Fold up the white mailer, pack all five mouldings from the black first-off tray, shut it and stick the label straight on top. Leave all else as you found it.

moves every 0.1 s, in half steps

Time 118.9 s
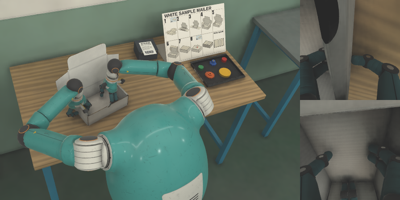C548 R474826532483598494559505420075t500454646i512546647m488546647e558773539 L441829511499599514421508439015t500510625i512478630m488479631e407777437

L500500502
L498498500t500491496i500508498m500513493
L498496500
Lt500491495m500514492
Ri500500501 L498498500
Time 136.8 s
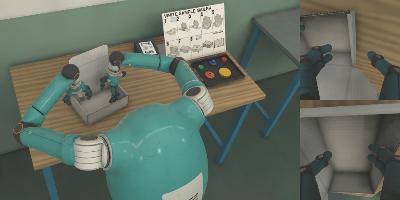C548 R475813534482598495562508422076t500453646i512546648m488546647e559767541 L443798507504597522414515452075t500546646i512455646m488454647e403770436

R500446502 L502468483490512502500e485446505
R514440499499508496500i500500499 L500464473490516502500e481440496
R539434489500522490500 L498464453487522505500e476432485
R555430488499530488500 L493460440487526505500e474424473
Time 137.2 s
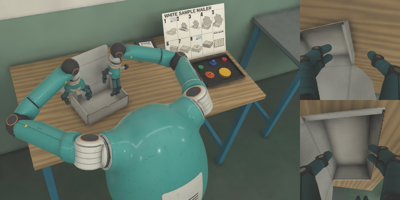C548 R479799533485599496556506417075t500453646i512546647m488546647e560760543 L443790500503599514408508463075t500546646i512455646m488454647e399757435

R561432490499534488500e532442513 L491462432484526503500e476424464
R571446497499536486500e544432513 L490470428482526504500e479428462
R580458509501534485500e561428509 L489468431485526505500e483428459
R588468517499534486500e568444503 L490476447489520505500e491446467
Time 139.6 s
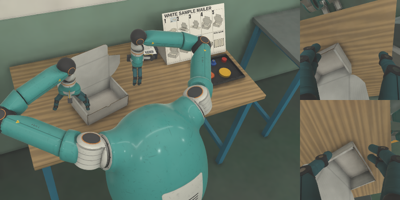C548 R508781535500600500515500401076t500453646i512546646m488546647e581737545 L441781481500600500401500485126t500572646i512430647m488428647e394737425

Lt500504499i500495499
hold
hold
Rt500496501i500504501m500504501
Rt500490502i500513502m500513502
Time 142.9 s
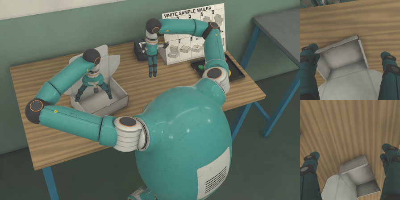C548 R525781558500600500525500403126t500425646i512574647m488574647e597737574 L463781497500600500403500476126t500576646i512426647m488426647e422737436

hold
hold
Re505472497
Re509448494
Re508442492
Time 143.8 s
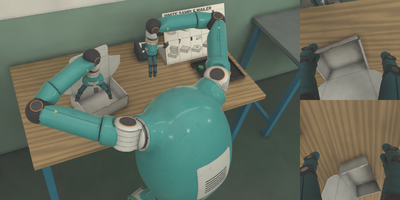C548 R525781558500600500525500403126t500425646i512574647m488574647e599719571 L463781497500600500403500476126t500576646i512426647m488426647e422737436

Re499454486
Re497454484
R500500498e492450481
R500500498e492450481
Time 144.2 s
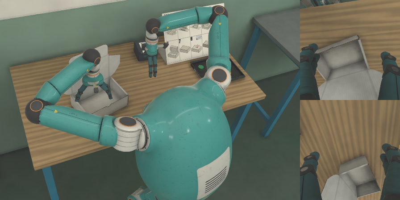C548 R525781558500600500525500403126t500425646i512574647m488574647e598709568 L463781497500600500403500476126t500576646i512426647m488426647e422737436

Re491452479 Le500500502
Re493452477
Re489454476
Re486452472
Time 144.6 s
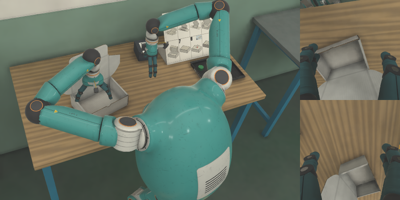C548 R525781558500600500525500403126t500425646i512574647m488574647e596699563 L463781497500600500403500476126t500576646i512426647m488426647e422737436

Re481454471
Re479456470
R500498500500502500500e481460471
Re488480484
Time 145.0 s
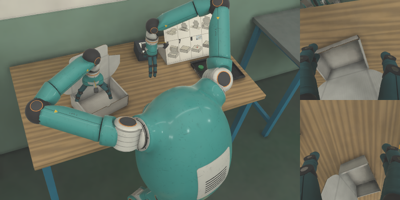C548 R525781558500600500525500403126t500425646i512574647m488574647e592689557 L463781497500600500403500476126t500576646i512426647m488426647e422737436

R500500500
hold
hold
hold
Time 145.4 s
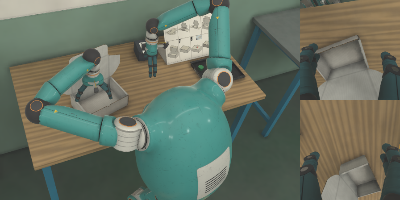C548 R525781558500600500525500403126t500425646i512574647m488574647e591688556 L463781497500600500403500476126t500576646i512426647m488426647e422737437

R538500514500504500500t500507500i500492500m500493500e549522516 L487496480
R573500533500508500500t500512500i500488500m500488500e596546528 L475492462
R586502546498512500500t500511500i500488500m500489500e608556523 L472490455
R584504555500512500500t500509499i500489499m500489499e597552511 L472492455
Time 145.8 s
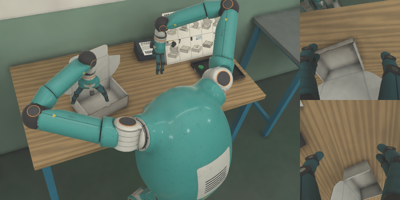C548 R538781564500600500519500402110t500436646i512562647m488563647e607696560 L459779491500600500403500475126t500576646i512426647m488426647e421735428

R582508558500510500500t500507500i500489500m500489500e591552502 L470492456
R582512556500510500500t500506500i500488500m500489500e583546494 L470490456
R582520554500510498500t500506500i500488500m500488500 L470492456
R582520554502512498500t500507500i500488500m500488500 L470490456
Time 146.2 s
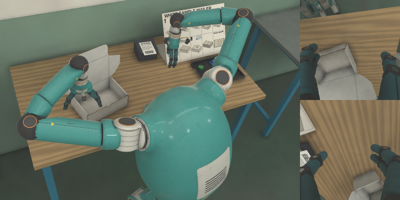C548 R556784576499600499511499401089t500444646i512549647m488550647e626706559 L452777481500600500403500476126t500576646i512426647m488426647e421732414

R582522554502512500500t500508500i500488500m500488500 L470492456
R581524552502510500500t500508500i500488500m500488500 L472492459
R581526552500510500500t500509500i500488500m500488500 L484494475
R581528552500512500500t500509500i500488500m500488500 L494498491
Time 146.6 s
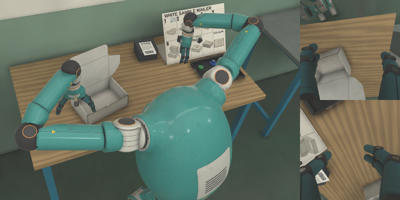C548 R574789588499600500503500400065t500453646i512535647m488536647e639714555 L447776473500600500403500476126t500576646i512426647m488426647e423728403

R581530552502512500500t500509500i500495500m500495500
R581530550502510500500t500511500i500495500m500495500
R579532550500510500500t500512500m500496500
R579538550500512500500t500505500i500499500m500499500
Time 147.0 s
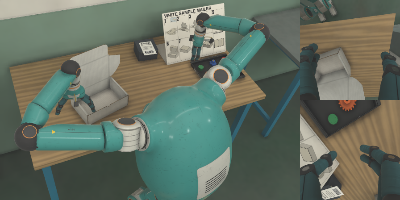C548 R592796599499600500495500400045t500465646i512528647m488528647e646718551 L446776473500600500403500476126t500576646i512426647m488426647e423728403

R574548547502512498500t500506499i500494499m500493499
R567558543502510498500i500499500m500499500
R552572533500506500500t500506499i500496499m500496499
R535578521t500502500i500502500m500502500e486516520
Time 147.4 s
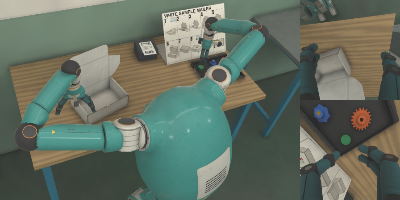C548 R607809608500600499488499401036t500471645i512525646m488525646e645720552 L446776473500600500403500476126t500576646i512426647m488426647e423728403

R517552511
R505518503502500500500
hold
hold
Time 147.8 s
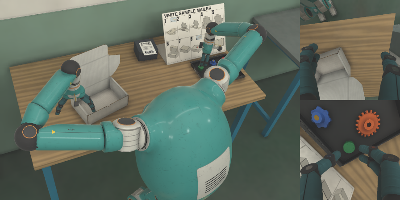C548 R609816610500600500488500401037t500472645i512526646m488526646e644722554 L446776473500600500403500476126t500576646i512426647m488426647e423728403

hold
hold
R500516502
R501530504
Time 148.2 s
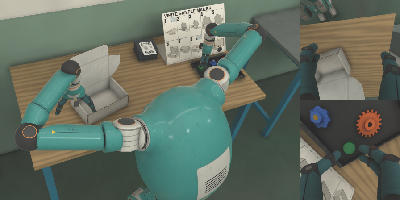C548 R609818610500600500488500401037t500472645i512526646m488526646e643722554 L446776473500600500403500476126t500576646i512426647m488426647e423729403

R503538503
R500540502
R500534500
R500522500
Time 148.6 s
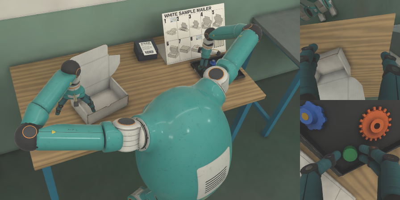C548 R609826610500600500488500401037t500472645i512526646m488526646e640724557 L446776473500600500403500476126t500576646i512426647m488426647e423729403

R500510500
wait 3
R500500500
Rt500504500i500496500m500496500
R500502500
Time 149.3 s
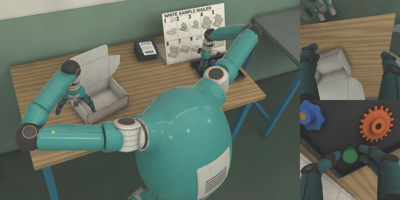C548 R609826610500600500488500401034t500474645i512525646m488525646e640724558 L446776473500600500403500476126t500576646i512426647m488426647e423729403

Rt500505500i500496500m500495500
Rt500504500i500496500m500496500
Rt500504500i500496500m500496500
Rt500504500i500496500m500495500
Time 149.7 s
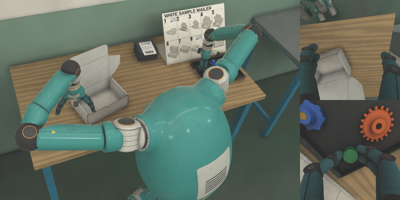C548 R609826610500600500488500401026t500477645i512520646m488521647e640724558 L446776473500600500403500476126t500576646i512426647m488426647e423729403

Rt500499500i500496500m500501500
Rt500499500i500496501m500501500
Ri500496501
Rt500504499i500499499m500496499
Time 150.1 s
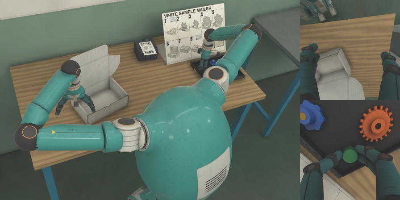C548 R609826610500600500488500401026t500476646i512517647m488522647e640724558 L446776473500600500403500476126t500576646i512426647m488426647e423729403

Rt500510497i500496498m500492498
Rt500516495i500492496m500488497
Rt500513496m500490497
Rt500513496i500491497m500489497
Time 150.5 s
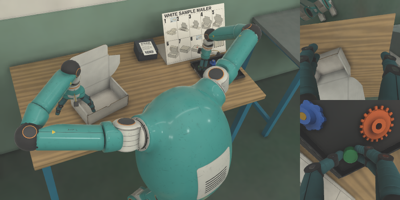C548 R609826610500600500488500401023t500479645i512517646m488520646e640724558 L446776473500600500403500476126t500576646i512426647m488426647e423729403

hold
R500490500
R500472500
R500452500
R500440500
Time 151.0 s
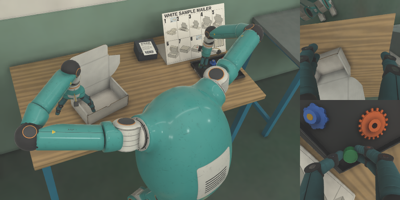C548 R609821610500600500488500401023t500479645i512517646m488520647e642723556 L446776473500600500403500476126t500576646i512426647m488426647e423729403

R489430494500504500500
R470422484500510502500
R449428472500514502500
R428450461500514502500
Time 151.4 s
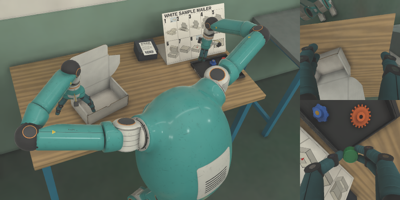C548 R603805607499600501481501402023t500479645i512517646m488520647e647720551 L446776473500600500403500476126t500576646i512426647m488426647e423729403

R412472454500516502500
R405484451500516502500
R405490449500514502500
R404494447501514504500e462486525
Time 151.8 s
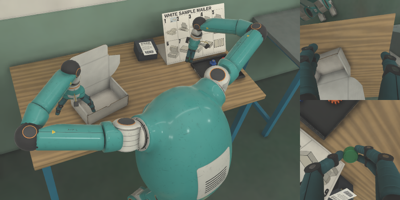C548 R583800596497600502470501405023t500479645i512517646m488520647e643719554 L446776473500600500403500476126t500576646i512426647m488426647e423729403

R407496449501516504500
R407496451500516502500
R407500449500516502500
R405500449501516504500
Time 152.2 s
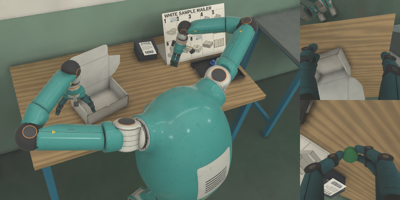C548 R562799585496600504459502409022t500479645i512517646m488520647e631716561 L446776473500600500403500476126t500576646i512426647m488426647e423728403

R407500449501516504500e429488530
R407500449500516502500e418484528
R405500451500514502500e411484526
R405500449501514504500
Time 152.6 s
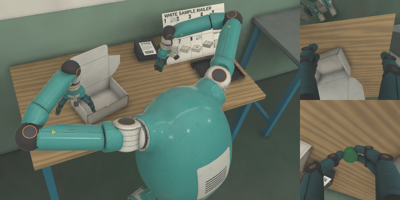C548 R541800574495600505449502414022t500479645i512517646m488520647e613713567 L446776473500600500403500476126t500576646i512426647m488426647e423729403

R405498449503516503500
R407500449503516503500
R407500449501516504500
R407502449501516504500e401494495
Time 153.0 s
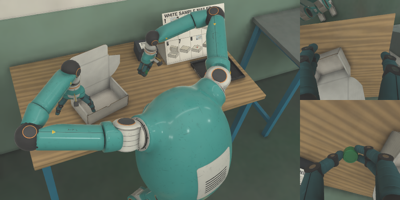C548 R520799563493599508439502421023t500479645i512517646m488520647e592712569 L446776473500600500403500476126t500576646i512426647m488426647e423729403

R407502449501514504500e397492486
R407500449500514502500
R407500449503514503500
R409500449503516503500
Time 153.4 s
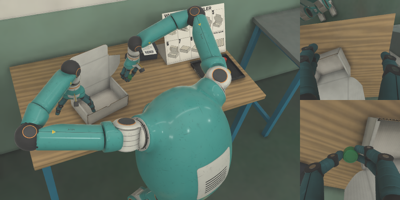C548 R499800551492599510430501428023t500479645i512517646m488520647e569712565 L446776473500600500403500476126t500576646i512426647m488426647e423728403

R406498447501516504500
R406500445501514504500
R406504445503512503500
R409510449502510502500
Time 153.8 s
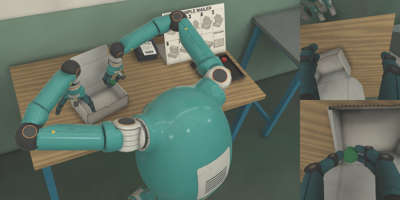C548 R478800539491599512423501436023t500479645i512517646m488520647e549715556 L446776473500600500403500476126t500576646i512426647m488426647e423728403

R417528459500506502500
R433556476
R456576493
R477586505500500502500
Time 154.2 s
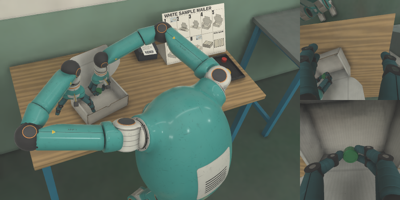C548 R463811533491599512421501439022t500479645i512517646m488520647e535725547 L446776473500600500403500476126t500576646i512426647m488426647e423728403

R490578508e482546492
R494562510
R495542505
R499526504
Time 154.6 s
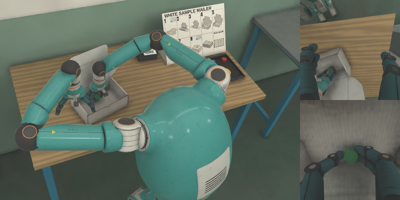C548 R461824535491599512421500439022t500479645i512517646m488520647e532734546 L446776473500600500403500476126t500576646i512426647m488426647e423728403

R500514502
Rm500488496
hold
hold
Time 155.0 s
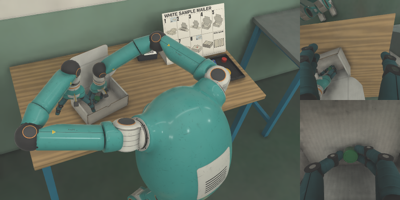C548 R461826535490599512421500439022t500479645i512517646m488520647e532735546 L446776473500600500403500476126t500576646i512426647m488426647e423728403

R500500500t500506498i500496499m500494498
Rt500501500i500500501m500500501
R500498500t500499500i500502500m500502500
Rt500498500i500503500m500503500
Rt500497499i500504499m500504499
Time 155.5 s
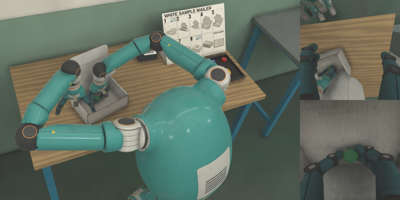C548 R462826535491599512421500439027t500477646i512519646m488522647e532735546 L446776473500600500403500476126t500576646i512426647m488426647e423729403

Rt500493500i500509500m500507500
Rt500495500
Rm500504500
R500498500m500501500
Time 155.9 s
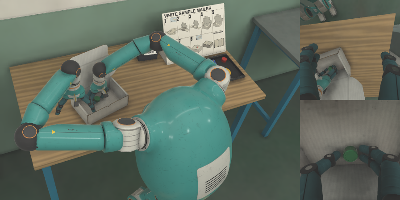C548 R461826535491599513421500439039t500471645i512527646m488528647e532735546 L446776473500600500403500476126t500576646i512426647m488426647e423728403

R500488498t500499500
R502474498
R505458495
R507444492
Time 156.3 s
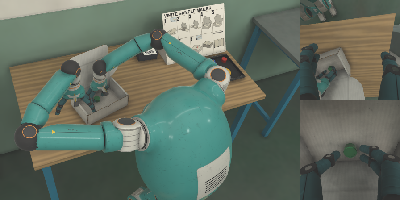C548 R462820534490599513421500439040t500471645i512528646m488528647e533731546 L446776473500600500403500476126t500576646i512426647m488426647e423728403

R507430492
R506430490
R505456495i500501500
R502486498
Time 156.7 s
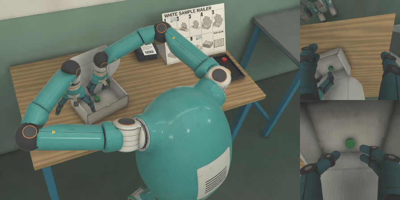C548 R463807533490599513421500439040t500471645i512528646m488528647e535723547 L446776473500600500403500476126t500576646i512426647m488426647e423728403

hold
hold
R528474508t500496500i500505500m500504500
R559450518498500498500t500490500i500510500m500510500
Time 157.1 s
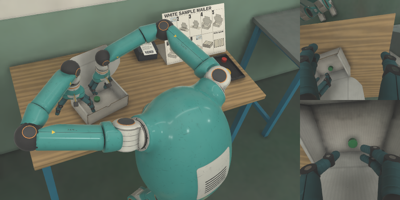C548 R467803534490599512421500439044t500469645i512530646m488530647e537721549 L446776473500600500403500476126t500576646i512426647m488426647e423729403

R579458532t500491500m500509500
R588484544497500497500
R592496553
R592498555497500497500
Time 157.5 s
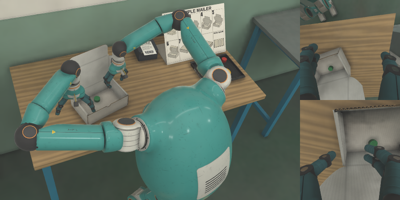C548 R486799544492599511421500439059t500461645i512538646m488537647e554714559 L446776473500600500403500476126t500576646i512426647m488426647e423728403

R594500555e590484537
R594500553498500498500e591488531
R591498551498500498500e594492526
R592502553497500497500e595498522
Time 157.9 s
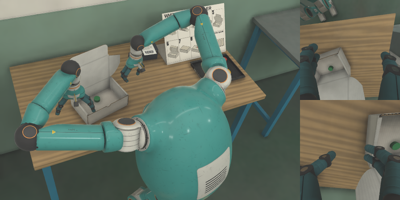C548 R507799556492599509421500439059t500461645i512538646m488538647e575711567 L446776473500600500403500476126t500576646i512426647m488426647e423728403

R592502553497500497500e598496515
R593500551497502497500
R593498549
R593500551498500498500
